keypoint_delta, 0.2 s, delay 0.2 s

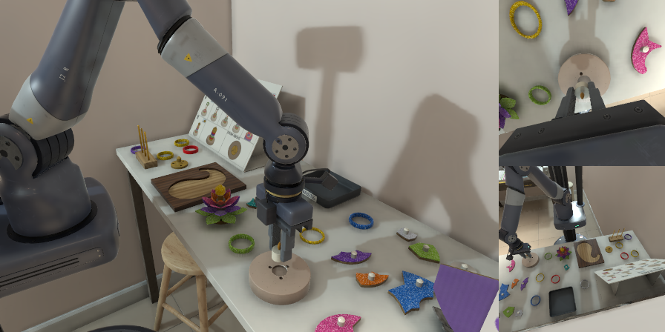R 57 413 491, -1 100 0, 50 0 -86, 26. Base. Camera 1286, 0 44 90, 100 0 0

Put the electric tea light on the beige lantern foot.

R501514495503499495498499503 B500500500
